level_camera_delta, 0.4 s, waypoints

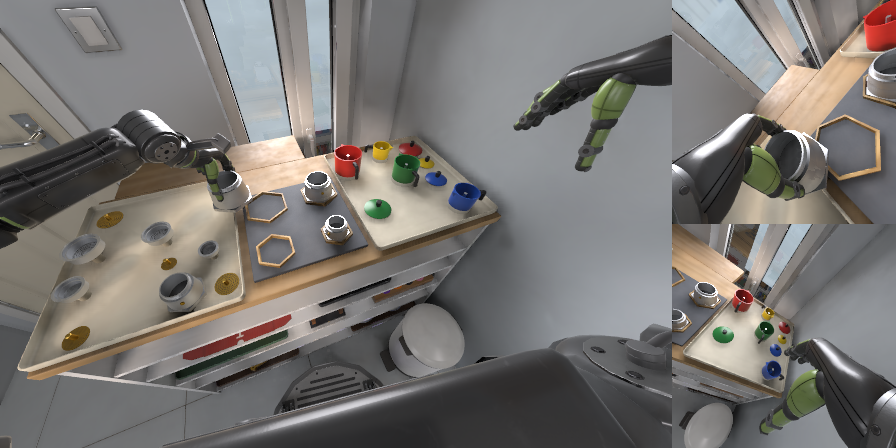R 335 187 321, 0 100 0, -20 0 98, 96, tips 15 -12 123, 21 106 124, 4 106 125, -13 107 122, -28 104 102. L -293 388 456, 1 100 2, 3 2 -100, 82, tips 15 -1 125, 24 -99 126, 6 -97 126, -10 -42 56, -22 -41 51. Base. Camera 500, 0 77 64, 100 0 0

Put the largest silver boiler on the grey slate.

R500500500 L578506506500506500486t501479500i499508502m500510500r500500500l500500500 B500500500
